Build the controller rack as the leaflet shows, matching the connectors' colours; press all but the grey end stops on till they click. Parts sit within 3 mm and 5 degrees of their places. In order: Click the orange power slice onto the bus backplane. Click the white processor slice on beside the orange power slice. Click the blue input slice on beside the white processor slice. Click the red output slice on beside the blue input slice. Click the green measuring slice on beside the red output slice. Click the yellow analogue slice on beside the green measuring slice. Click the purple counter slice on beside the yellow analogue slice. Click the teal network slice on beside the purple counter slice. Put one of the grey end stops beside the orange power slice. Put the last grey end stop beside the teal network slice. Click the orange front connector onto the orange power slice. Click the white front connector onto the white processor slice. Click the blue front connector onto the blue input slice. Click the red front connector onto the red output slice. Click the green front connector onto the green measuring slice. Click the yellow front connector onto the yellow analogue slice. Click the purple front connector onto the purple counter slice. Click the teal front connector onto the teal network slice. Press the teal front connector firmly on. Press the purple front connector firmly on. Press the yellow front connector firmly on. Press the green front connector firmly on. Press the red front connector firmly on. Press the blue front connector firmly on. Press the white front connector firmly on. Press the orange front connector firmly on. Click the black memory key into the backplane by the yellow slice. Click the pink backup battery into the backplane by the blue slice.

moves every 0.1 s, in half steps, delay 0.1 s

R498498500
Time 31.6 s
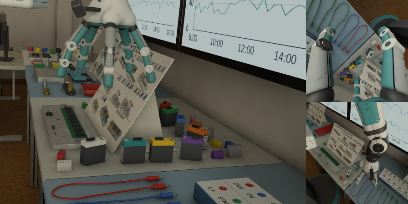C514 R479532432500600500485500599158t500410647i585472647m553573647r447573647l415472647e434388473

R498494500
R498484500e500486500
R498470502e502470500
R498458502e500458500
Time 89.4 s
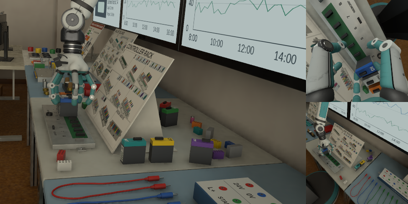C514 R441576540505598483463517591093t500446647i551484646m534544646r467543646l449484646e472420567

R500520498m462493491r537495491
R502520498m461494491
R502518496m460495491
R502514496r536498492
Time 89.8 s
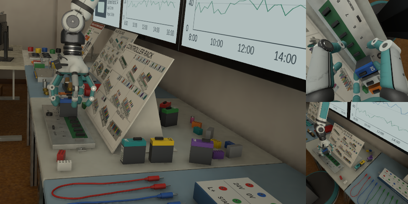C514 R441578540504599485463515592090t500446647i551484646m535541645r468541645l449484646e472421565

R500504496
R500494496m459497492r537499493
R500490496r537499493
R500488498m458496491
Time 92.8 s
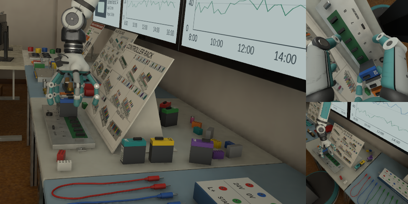C514 R443575535505598483463518591127t500429647i568478647m534563646r466563646l432478647e475420559

Rm477484499r517491500
Rm478483499r516491500
Rm479483499r514491500
Rm480482499r513490500
Rm481482499r512490500
Rm483482499r511490500
Rm484482499r510490500
Rm485482499r509490501
Rm486482499r508490501
Rm487483500r507490501
Rm488484500r506490501
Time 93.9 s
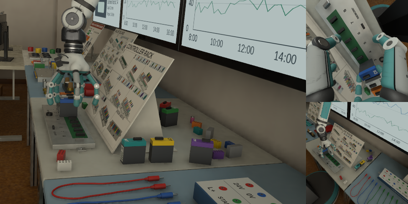C514 R442575535505598483463517591123t500428647i568478647m535558647r465560647l432478647e475419558

Rm487487500r504491501
Rm489488500r503492500
Rm491489500r501494500
Rm492489500r499495500
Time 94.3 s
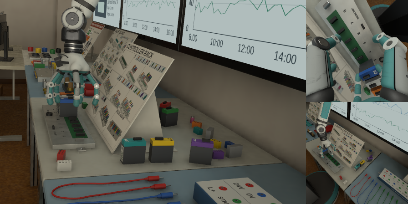C514 R442575535505598483463517591119t500428647i568478647m535556647r465554648l432478647e475419558

Rm493490500r498496500
Rt500498500i503499500m496493500r496501500l497499500
Rm498495500r495506499
Rt500498500i502499500m500497500r494508499l498499500
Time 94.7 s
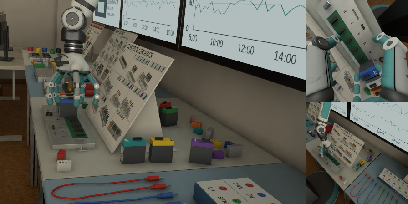C514 R443575535505598483463517591118t500428647i569478647m536553647r462552648l431478647e475419558

Rm501499500r496507499
Rm502500500
Rm502502500
Rm502503500
Rm503504500
Rm503505500
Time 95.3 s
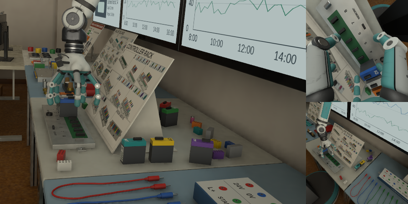C514 R443575535505598483464518591127t500426647i570477647m540555647r457559647l430477647e475419558

R498498498m503504499
Rm502503499
hold
hold
R498482498
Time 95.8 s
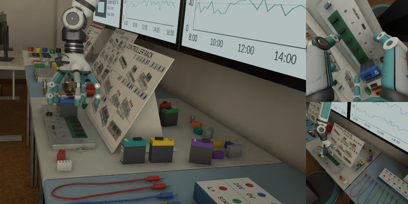C514 R443575535505598483464518591131t500426647i570477647m543559647r457559647l430477647e475419558

R498464500t500502500i498500500m499499500r501498500l501500500
R498458514504508498500t500503500i497501500m498497500r502497500l503501500
R498462530506520498500t500509500i489504501m493490501r507490501l511504501
R497468550510530498500t500501500i499501500m499499500r501499500l502501500
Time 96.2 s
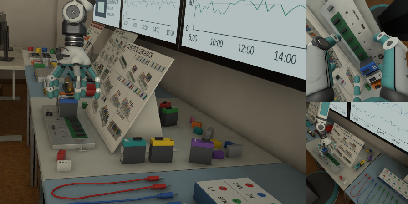C514 R443569536505599484466517593128t500428647i569477647m543559647r458558646l431477647e474413559

R495474566516538498500t500504500i493503500m496494500r504494500l507502500
R493480574518542500500t500497500i504499500m503504500r497504500l496499500
R495484578518544502500i503499500m502503500l497499500
R497486582514546502500r497504500
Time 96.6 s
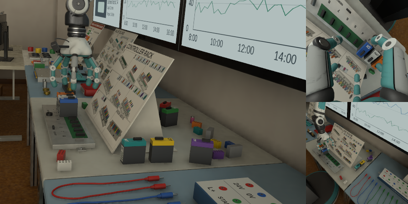C514 R442563550503600493493508599117t500432647i563480647m539554647r461553647l437480647e467404570

R497488588512550502500
R499490600508552502500
R503490610504552502500
R509494618500546502500
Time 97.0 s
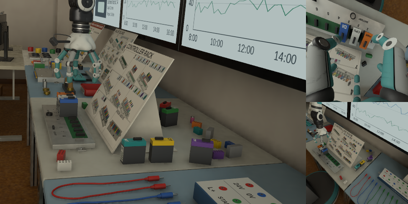C514 R441561571501600500530500595125t500430647i567479647m541557647r458557647l433478647e455398583

R514496620500534502500
R525500610500516502500
R537504594500502502500
R555510573498502502500
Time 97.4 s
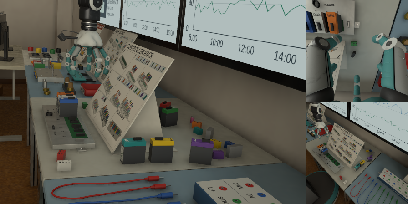C514 R444560597499600499553501585125t500429647i567479647m541557647r458557647l433478647e442396593

R573516551498512502500
R596522529500532502500
R612526509498552500500
R618526491496564500500
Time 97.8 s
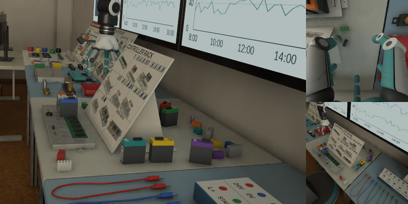C514 R460564609497600497562504578125t500429647i567479647m541557647r458557647l433478647e447402592

R614522477498570500500
R607516459498574498500
R597508443498574496500
R585502429502570494500
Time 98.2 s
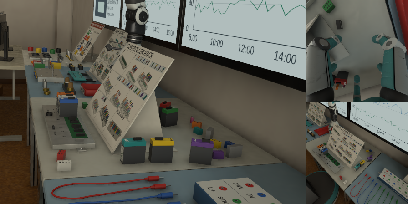C514 R486570605495600496593506536125t500429647i567479647m541557647r458557647l433478647e460412583

R571498419502566492500
R557502423502558492500
R543508437502546494500
R527514458500530496500
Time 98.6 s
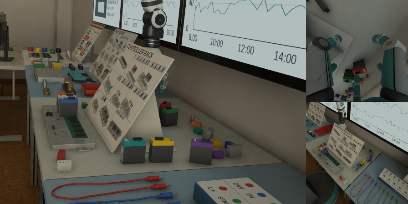C514 R502570589498600499599502486125t500429647i567479647m541557647r458557647l433478647e469414570

R514514476500516498500
R506508488500508498500
hold
hold
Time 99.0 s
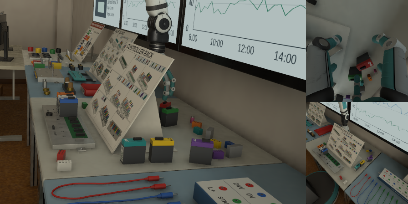C514 R507573583500600500595500470125t500429647i567479647m541557647r458557647l433478647e472416566

R498498498
hold
hold
R502514496500504500500
R504528494500510500500t500502500i499500500m500499500r501499500l500500499
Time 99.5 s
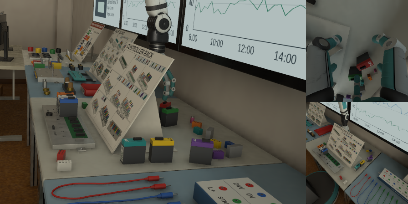C514 R507574583500600500595500469125t500429647i567479647m541557647r458557647l433478647e472416566

R502532494t500504500i498500500m499498500r502498500l502501500
R500526496t500507500i492502500m495493500r505493500l508502500
R498520498t500502500i498500500m499499500r501499500l502500500
R498510498t500501500i497501500m498498500r502497500l504501500
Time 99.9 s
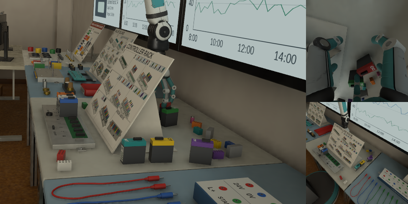C514 R508581583500600500594500466116t500434647i563479647m539554647r461554647l437480647e472423566

Rt500507500i490503500m494491500r507491500l511504500
R500498498t500499500i501500500m500501500r499501500l499500500
Ri501500500m500501500r499500500l499500500
Rt500499500i501500500m501502500r499502500l499500500
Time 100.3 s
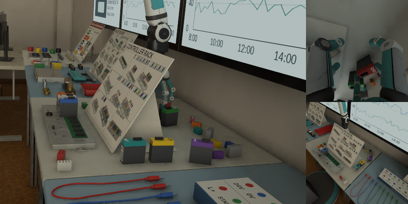C514 R508582583500600500594500466109t500437647i559481647m537551647r463550647l442481647e473424566

Rt500505499i495502499m501501499r500501499l505501499
Rt500510500i491503500l508503500
Rt500510500i496501500l504501500
Rt500504500i495501500r499501500l505502500
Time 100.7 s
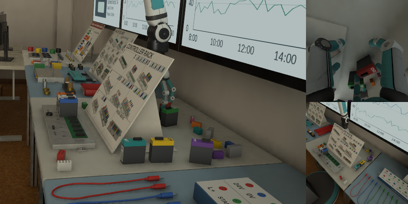C514 R508582583500600500594500466109t500441647i555482647m538552646r462552646l445482647e473425566

Rt500499500i499500500m499499500r501499500l501500500
Rt500503499i492503499m494492500r505492500l508503499
Rt500501500i499501500m499498500r501498500l501500500
Rt500503500i499501500m498497500r502497500l501500500
Rt500503500i495502500m496495500r504495500l505502500
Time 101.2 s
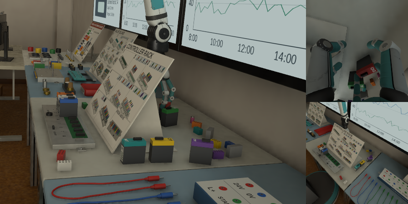C514 R508582583500600500594500466101t500446646i550484646m536549646r464548646l450484646e473424566

Rt500510499i486504498m490487499r510487499l514505498
Rt500515497i478507495m485481497r515481497l522507495
R498494498t500497500i505498500m496498500r504498500l495498500
R498486498t500492501m497502501l488496502
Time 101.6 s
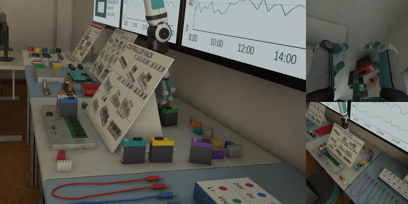C514 R508581583500600500594500466085t500454646i539487645m535540646r465540646l461488645e473424566

R500474498m496507501r504507501
R498468498
R498478498m494502500r506502500
Rm493501499r507501500
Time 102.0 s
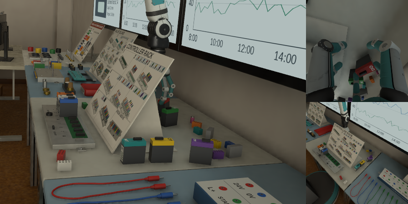C514 R508577583500600500594500466094t500447646i550484646m535544647r465544647l450484647e472420566

Rm492500499
R500496498r508500499
Rm491499499
Rm491498499r509499499
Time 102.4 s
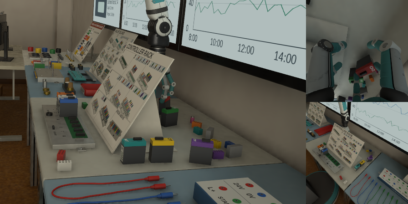C514 R508576583500600500594500466096t500447646i551483646m535545647r465545647l450484647e472419566

Rm490498499r510498499
R498496500m490497499
R490486510500490500500m489497499r511497499
R480476524500478502500r512497499
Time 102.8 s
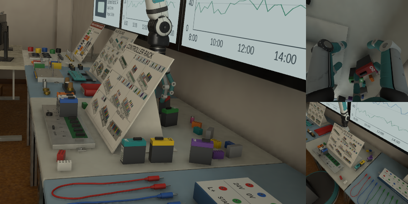C514 R508576583500600500594500466096t500447646i551483646m534545647r465545647l450484647e472419566

R463474548500460504500m488497499r513496499
R445480567498444506500
R433484577498432506500m487496499r514496499
R423486577498426506500m486496499
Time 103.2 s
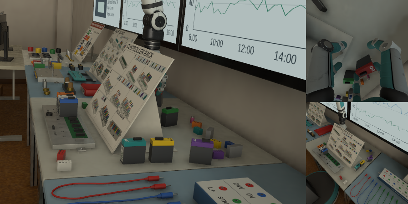C514 R500571593497600499600502494095t500447646i551483646m534545646r466545647l450484647e467415573

R413482563500426504500r514496498
R407476547502426502500m485496499r515496498
R398468527504424502500m485495499
R392462513504426502500m484495498r516496498
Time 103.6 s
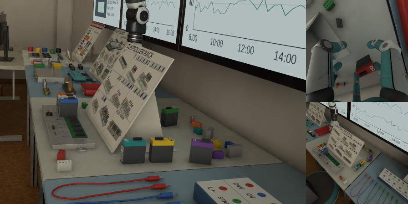C514 R481568608496600496587505549094t500447646i551483646m534545647r466544647l450484647e457410586

R394462495504432500500
R400462477504442500500m483495498r517495498
R417466453504464500500m482495498
R437470429502484500500r518495498
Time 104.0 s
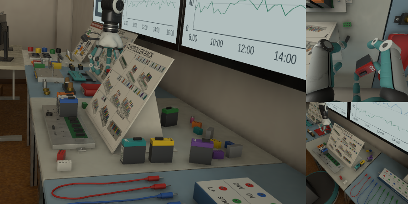C514 R458560607498600497551503586094t500447646i551483646m534544647r466544647l450484647e446398591

R453476401502498500500m481496497
R463480386502506500500m481496497r519495497
R471482384502500500500
R479486388500486500500m480496497r520495497
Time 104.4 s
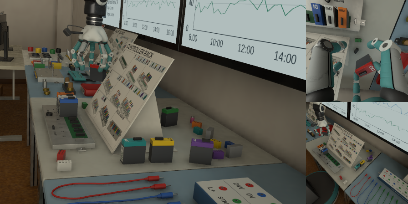C514 R447555587499600499546502589093t500447646i551483646m534543647r466544647l450484647e447390586

R487492386500470498500
R493496382500458498500r521495497
R497500382500452500500m479496496
R499504388500450500500r522495496
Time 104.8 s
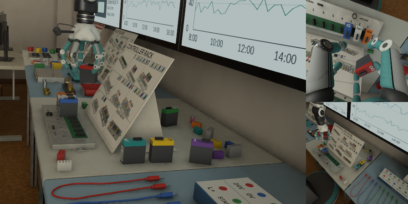C514 R444553562499600500527500596093t500447646i551483646m534543647r466544647l449484647e459390571

R499512396498450500500m478496496
R501522406496452498500r523495496
R499536420496458498500m477496496
R499548434496464498500r523495496
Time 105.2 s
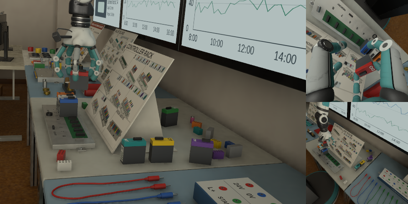C514 R445556540499600499490500599093t500447646i551483646m534543647r466544647l449484647e473395546

R497560454496472496500m476496496r524495496
R494564474496480496500
R492552492498486498500m475496495r525495495
R492534500
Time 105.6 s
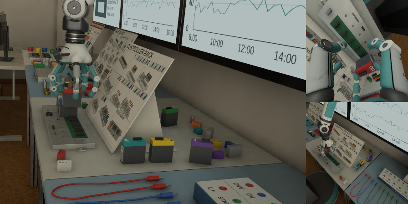C514 R445568529502600497468503595093t500447646i551483646m534543647r466544647l449484647e479411533

R494516502r526495495
Rm474496495
hold
R500498498500500500500m473496495r527495495
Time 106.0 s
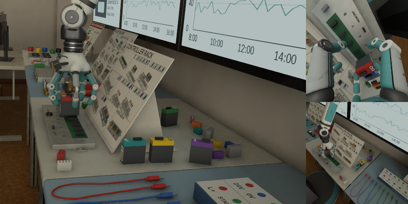C514 R444573529502600497465503594093t500447646i551483646m534543646r466543646l449484647e480416534

hold
Rm472496495r528495495
hold
Rm471496494
R498498500r529494494
R498500500496500500500
R498504502494500498500m470495494r530494494
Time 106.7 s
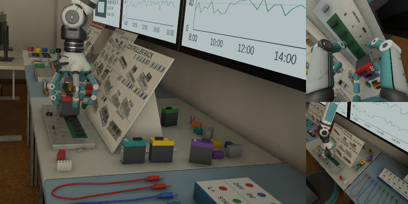C514 R444573529502600497465504594093t500447646i551483646m534544646r466544647l449484647e480416534

R498506502
R498506500m469495494
R498506498r531494494
R498508498
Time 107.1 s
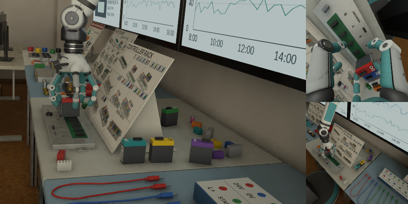C514 R444575530503600494465506594093t500447646i551483646m534544647r466544647l449484647e480418537

R498506498m468495493r532494493
R500504498
Rm467495493
Rr533494493
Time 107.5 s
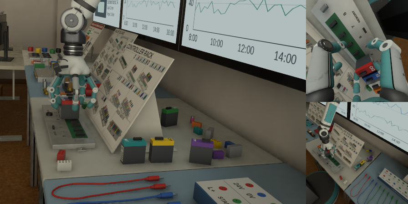C514 R444576530503600494465506594093t500447646i551483646m534544647r466543647l449484647e480420537

hold
Rm466495492
Rr534494492
Rm465494492
R498498500
Rr535494492
Rm464494492
hold
R498504498m464494491r536494491
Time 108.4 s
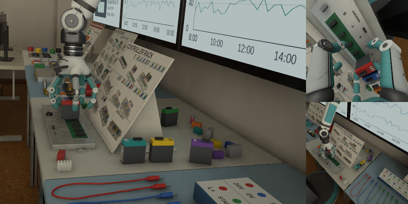C514 R444576530503600494465506594093t500447646i551483646m534544647r466544647l449484647e480420538

R498508498m463494491
R498512500
R498516500r537494491
R498518498m462494491r537494491
